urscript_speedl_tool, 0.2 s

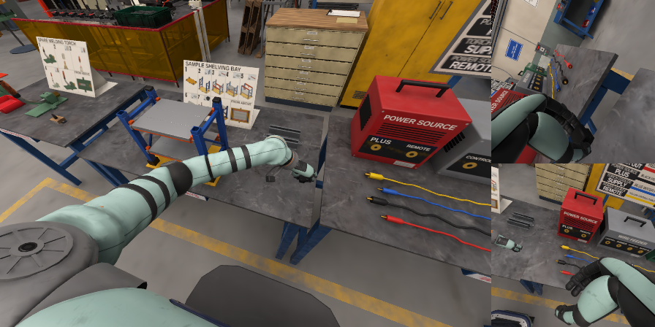R 383 187 65, -50 86 -8, 57 40 72, 24, tips 13 21 105, 18 58 105, 4 58 105. L 192 551 368, 20 95 24, -95 12 31, 21, tips 13 -21 104, 17 -55 105, 3 -54 105. Base. Head 19 46. Camera 1393, -3 78 63, 100 3 0

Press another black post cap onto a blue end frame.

speedl(in_tool([0.002, -0.001, 0.001, 0.00, 0.00, 0.00]), a=5) # right
rq_move(179) # right
set_thumb([0.000, 0.000, 0.000]) # right
set_index([0.000, 0.000, 0.000]) # right
set_middle([0.000, 0.000, 0.000]) # right
speedl(in_tool([-0.038, 0.141, -0.172, 0.00, -0.01, 0.04]), a=5) # left
rq_move(235) # left
set_thumb([0.000, 0.000, 0.000]) # left
set_index([0.000, 0.000, 0.000]) # left
set_middle([0.000, 0.000, 0.000]) # left
set_base([0.000, 0.000, 0.00])
set_head([0.00, 0.00])
